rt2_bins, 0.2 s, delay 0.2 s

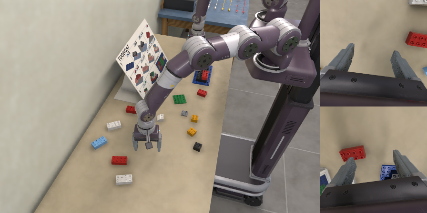R 406 -303 62, -1 0 -100, -97 -25 1, 86. L 467 483 65, -1 -1 -100, 97 22 -2, 85. Base. Camera 259 1092 954, 18 -68 -71, -96 -27 2

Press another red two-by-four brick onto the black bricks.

0 128 128 128 128 128 128 22 128 128 128 128 128 128 24 128 128 128
